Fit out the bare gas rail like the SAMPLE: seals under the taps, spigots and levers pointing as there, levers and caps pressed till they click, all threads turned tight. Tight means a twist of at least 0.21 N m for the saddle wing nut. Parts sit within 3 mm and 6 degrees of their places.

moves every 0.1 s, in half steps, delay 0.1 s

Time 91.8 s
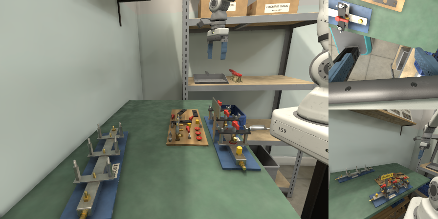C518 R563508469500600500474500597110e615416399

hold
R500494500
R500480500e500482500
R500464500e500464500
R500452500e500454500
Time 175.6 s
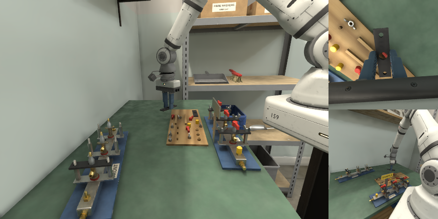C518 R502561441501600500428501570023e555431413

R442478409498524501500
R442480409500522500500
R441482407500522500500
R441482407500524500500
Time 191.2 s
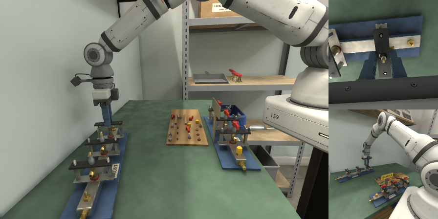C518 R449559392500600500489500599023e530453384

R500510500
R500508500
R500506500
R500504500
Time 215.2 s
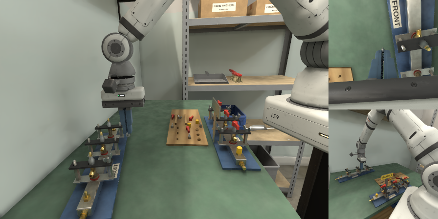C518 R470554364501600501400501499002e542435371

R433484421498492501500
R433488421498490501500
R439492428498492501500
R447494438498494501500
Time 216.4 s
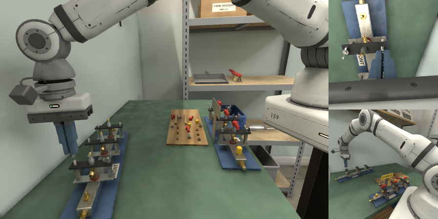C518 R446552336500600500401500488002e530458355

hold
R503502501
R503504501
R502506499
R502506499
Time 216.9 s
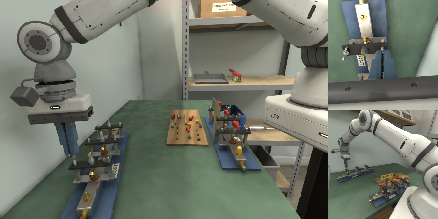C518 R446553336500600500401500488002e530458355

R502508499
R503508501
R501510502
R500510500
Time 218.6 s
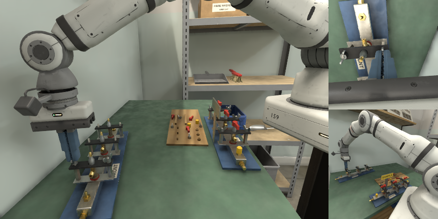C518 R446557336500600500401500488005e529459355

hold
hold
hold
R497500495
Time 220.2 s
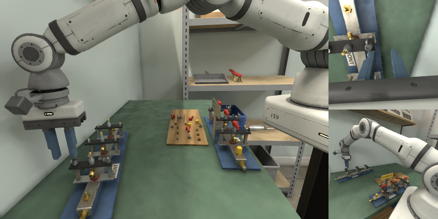C518 R440557340500600500401500489026e526466357

R530498483
R521498468
R509500458
R493500458
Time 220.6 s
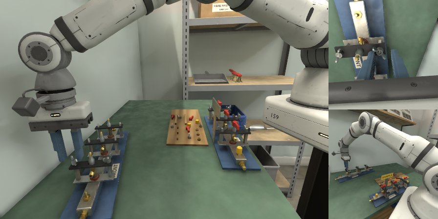C518 R445557336500600501401500488027e528461355

R482500471
R473500488
R468500504
R472500520
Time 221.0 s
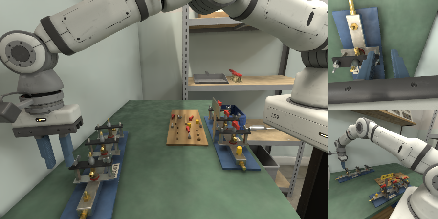C518 R441557331500600501401500488028e527467352

R483500535
R496500539
R508500539
R520500528
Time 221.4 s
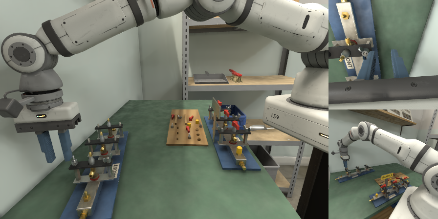C518 R438557338500600500401500488027e525470355

R528498509
R529498495
R529498482
R521498468
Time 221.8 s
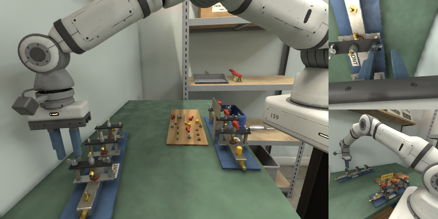C518 R443557339500600500401500489027e527463357

R507498459
R493500458
R480502472
R474500490
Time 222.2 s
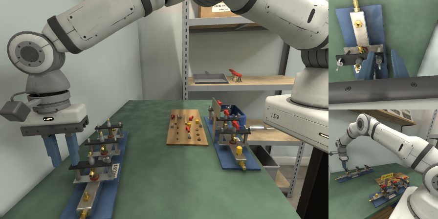C518 R444557332500600501401500488028e528463353

R469500506
R472500520
R482500533
R494500538
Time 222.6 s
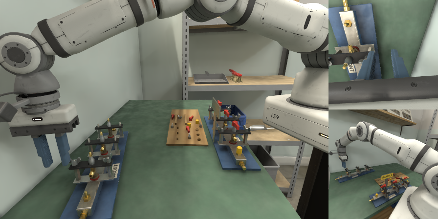C518 R439557333501600501401501488028e525471353

R508498539
R520498528
R529498511
R530498497
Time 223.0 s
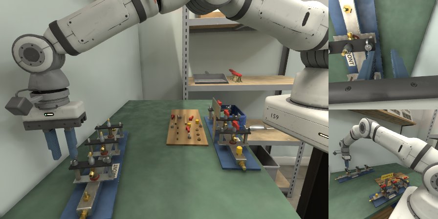C518 R440557340500600500401500489026e526466357

R529500482
R521498468
R507500459
R494500460
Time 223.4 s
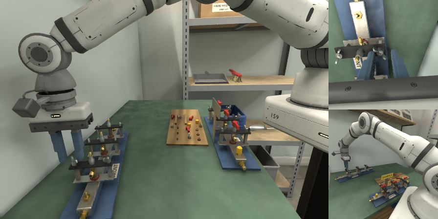C518 R445557336500600501401500488027e528461355

R480500472
R473500488
R469500506
R473500522
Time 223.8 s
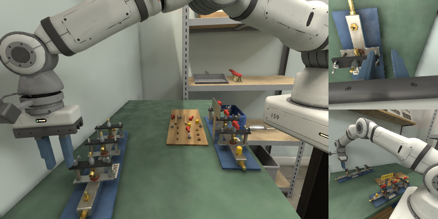C518 R441557331500600501401500488028e527467352

R482500533
R496500539
R508500539
R520498528
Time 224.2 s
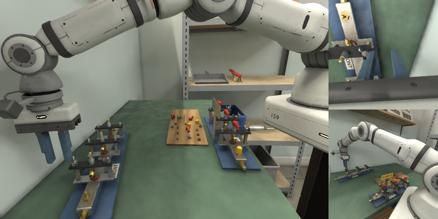C518 R438558338500600500401500489027e525470355

R528498509
R530498497
R530498483
R522498474
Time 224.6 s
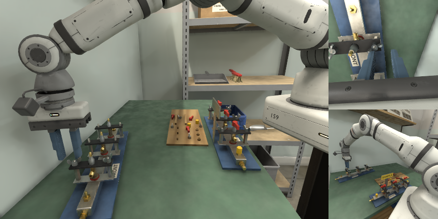C518 R443558339500600500401500489027e527463357

R511500478
R503500489
hold
hold
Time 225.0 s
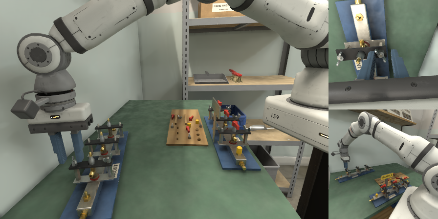C518 R445557336500600501401500488027e529461355

R505506502500500500497
R508512502
R505510502
R502506499
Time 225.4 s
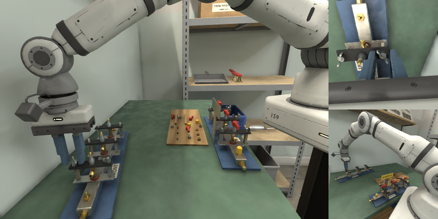C518 R446559336500600501401500488024e529461355

hold
R500500500500500500476
hold
hold
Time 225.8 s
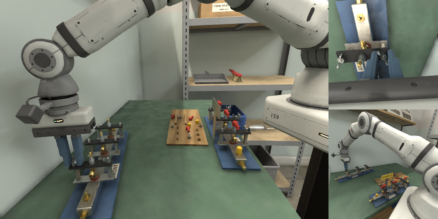C518 R446560336500600501401500488013e529461355

R500500500
R500500500500520500500
R500500500500556500500
R500500500498582501500
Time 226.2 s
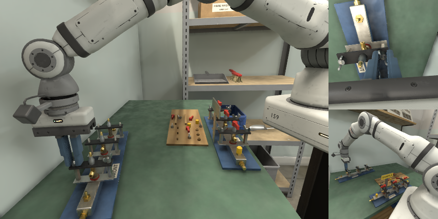C518 R446560336500600501400500499012e529461355

R500500500498588501500
R500500500500580500500
R501500502500570500500
R501500502500556500500
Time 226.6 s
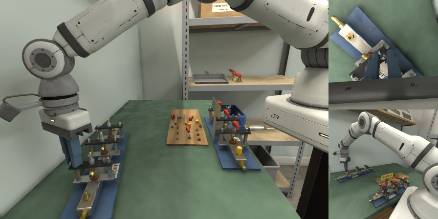C518 R446560336500600500417500556012e529461355

R500500500500538500500
R500500500500522500500
hold
hold
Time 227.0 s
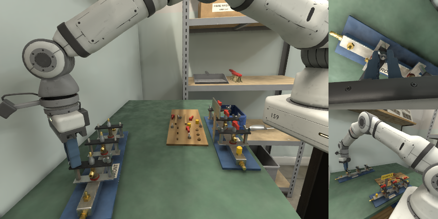C518 R446560336500600500432500574012e529461355

R500500500500502500510
hold
hold
hold
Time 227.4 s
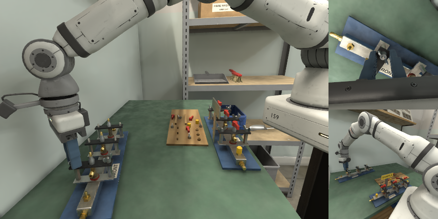C518 R446560336500600500433500574022e529461355

R503496501
R503482501
R504468503500500500493
R516454516499494498500
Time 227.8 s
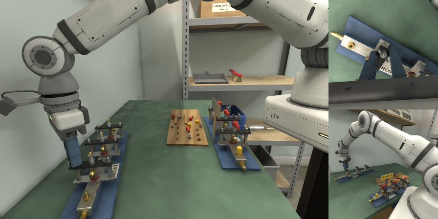C518 R447558336500600500433500574022e529460355

R532450533501488497500
R553456553501482497500
R569470567500480496500
R576480574500478496500
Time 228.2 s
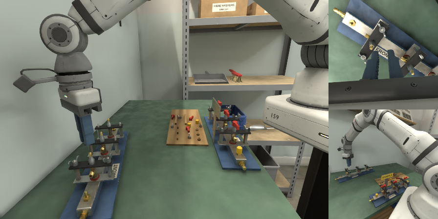C518 R455549344501600500426501567015e534448359

R575486577500478496500
R577490576500478496500
R577494576500478496500
R578496578500478496500
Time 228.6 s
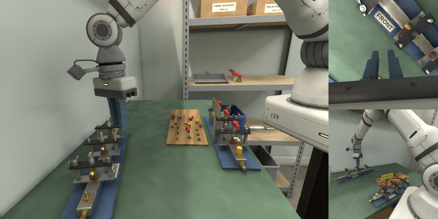C518 R471546361504600500416503554015e543434367

R578498578499480494500
R577500576499480494500
R575502577500478496500
R577504576500478496500
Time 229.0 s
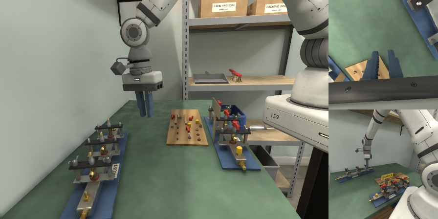C518 R488546377507600500409506541015e551425376

R577504576500478496500
R577506576499478494500
R575506577499478494500
R574508575500478496500
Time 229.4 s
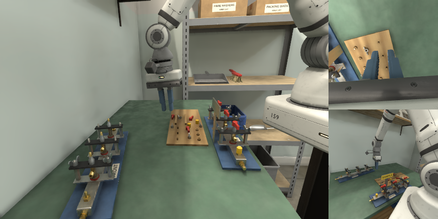C518 R504547393510599500404510525015e559419384

R576508574498480497500
R576512574497480495500
R574512575499478494500
R567514566500480496500
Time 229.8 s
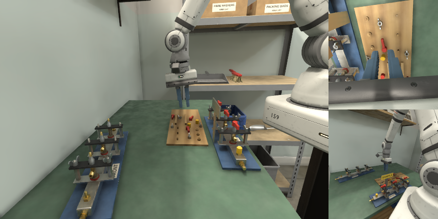C518 R520549410513599500401513509015e565416392

R556514556498484497500
R543512545499488498500
R533512534501490497500
R522510522501494497500
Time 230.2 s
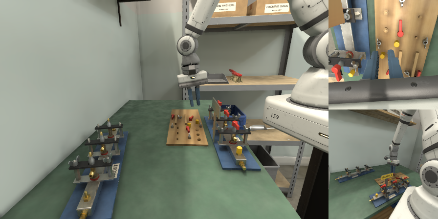C518 R532552421514599500401514498015e568415399

R515510515499496498500
R507506508
R504504503
hold
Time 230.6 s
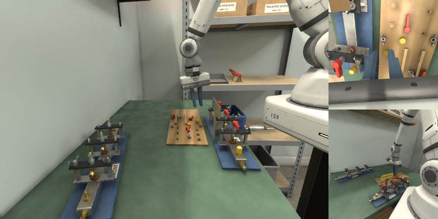C518 R534554424516599500401516495015e569416401

hold
hold
R500508500
R503518501
R504528500
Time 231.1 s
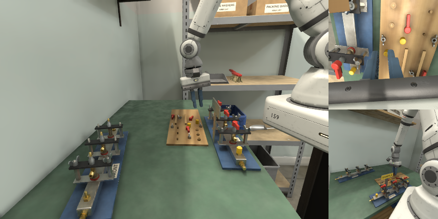C518 R535555423516599501401516495015e568416402

R506536499
R508540498
R507542501
R507542501
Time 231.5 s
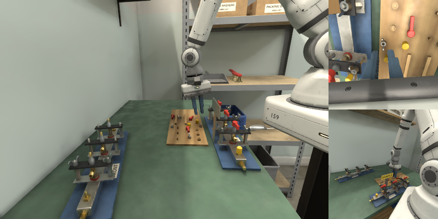C518 R536563423516599500401516495015e563420404

R507542501
R507536501
R506532499
R504524500
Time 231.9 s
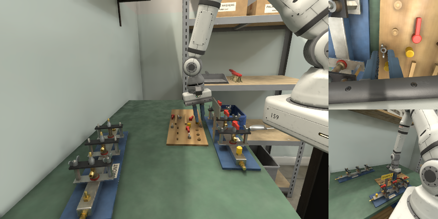C518 R537572424516599500401516495015e558426408

R503516501
R503510501
hold
hold
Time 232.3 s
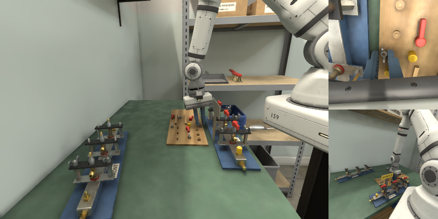C518 R538575424516599501401516495015e555428409

R500500500500500500485
hold
hold
hold
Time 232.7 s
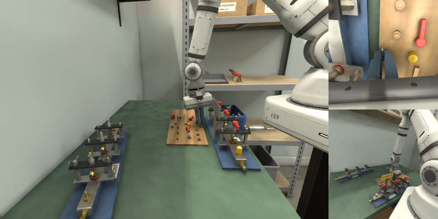C518 R538575424516599501401516495003e555429409

hold
hold
R500486500
R500466500
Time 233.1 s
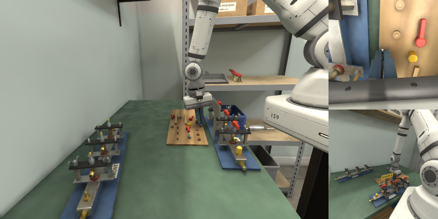C518 R538575424516599501401516495002e555429409

R500442500
R500426500
R500408500
R495402496
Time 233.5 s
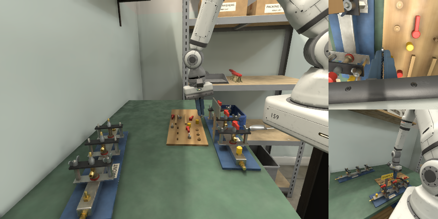C518 R538562424515599501401515495002e563421405

R470418475501500502500
R440444454499498503500
R420470439499498503500
R413484434498498505500
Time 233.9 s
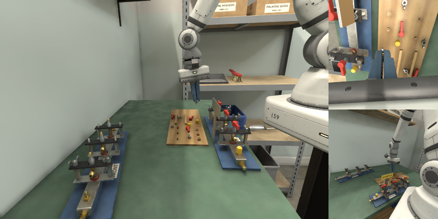C518 R529546417514599501401514494002e573412396

R413492434498498505500
R413496434498498505500
R412502432498498505500
R412504432499498507500
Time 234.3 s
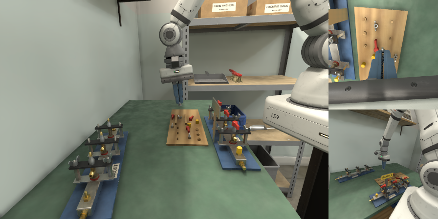C518 R511544403511599501401511493002e566415389

R412504432499498507500
R412506432499498507500
R413508434498498505500
R413510434498498505500
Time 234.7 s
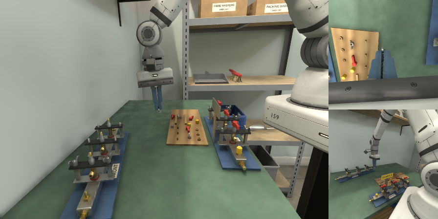C518 R492545388507600501401507491002e556421383

R413512434499498507500
R416512435499496507500
R424514442498498505500
R436514451498498505500
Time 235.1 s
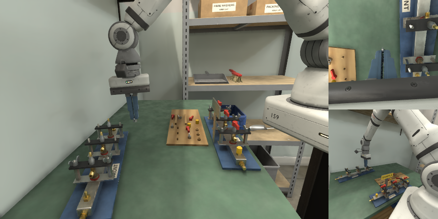C518 R474548374503600501401503489002e546430376

R449514462
R461512471
R475512480499500503500
R484510488
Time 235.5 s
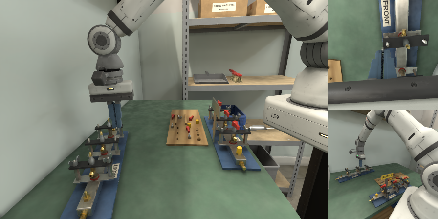C518 R463551367501600500401501488002e540438371

R493506495
R497504499
hold
hold
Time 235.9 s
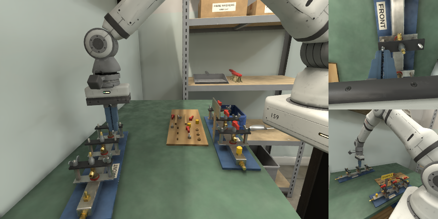C518 R462552365500600500401500488002e538440370

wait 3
R502502499
R503504501
R501506502
R501506502
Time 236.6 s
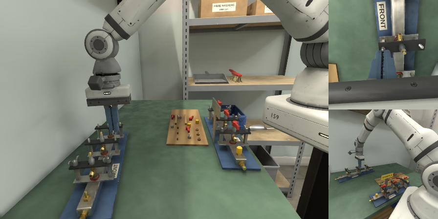C518 R462553366500600500401500488002e538440370

R500508500
R500508500
R500510500
R500510500
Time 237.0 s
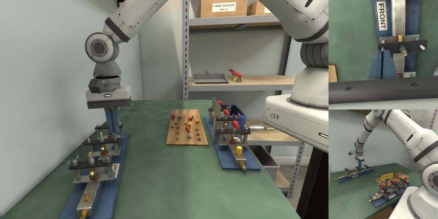C518 R462555366500600500401500488002e537441370

R500508500
R500506500
R500504500
R501504502
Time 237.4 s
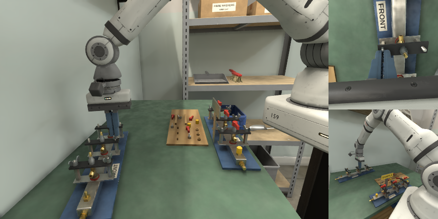C518 R462557366500600500401500489002e537442370

hold
hold
R501502502500500500525
hold
hold
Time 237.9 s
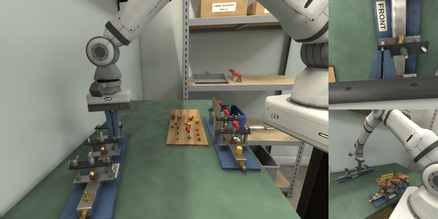C518 R462557366500600500401500488004e537442370

R500500500
hold
hold
R504498507
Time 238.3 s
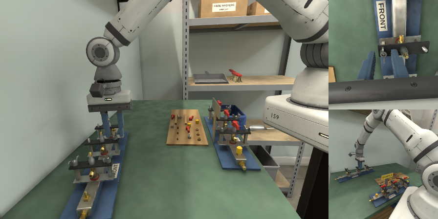C518 R462557366500600500401500488027e537442370

R511498524
R519498530
R524498523
R526498506
